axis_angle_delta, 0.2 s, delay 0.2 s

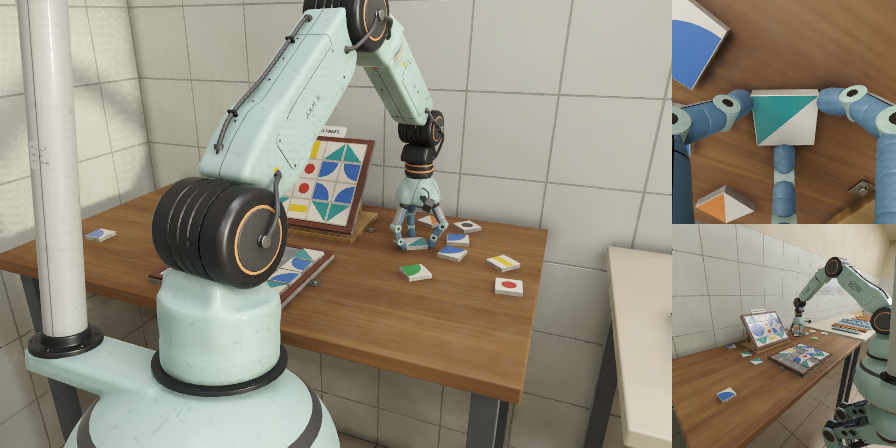R 534 -88 14, 1 1 -100, 3 100 1, 51, tips 0 -34 146, 31 18 146, -26 16 146. Base. Camera -494 -351 471, 85 38 -37, 40 -92 -1

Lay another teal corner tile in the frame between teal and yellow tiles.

position: -0.9 0.8 2.2; rotation: 0.31 -0.15 -0.94 1.1; gripper: 3.6; thumb: 0.0 0.7 -0.1; index: -0.7 -0.4 -0.1; middle: 0.5 -0.3 -0.2
base: 0.0 0.0 0.0
